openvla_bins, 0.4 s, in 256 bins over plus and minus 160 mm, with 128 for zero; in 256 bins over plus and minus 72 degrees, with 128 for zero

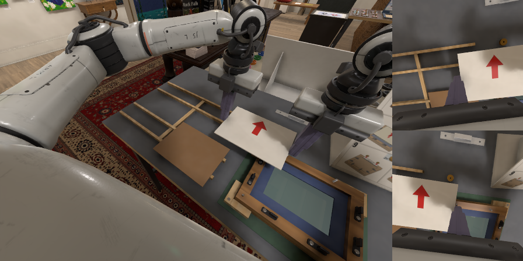R 272 55 396, 2 64 77, 79 46 -40, 0. L 95 -50 484, -1 63 78, 80 48 -37, 0. Base. Camera 421, 0 -64 -77

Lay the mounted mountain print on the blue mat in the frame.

160 178 85 128 128 129 0 160 178 85 128 128 128 0 128 128 128
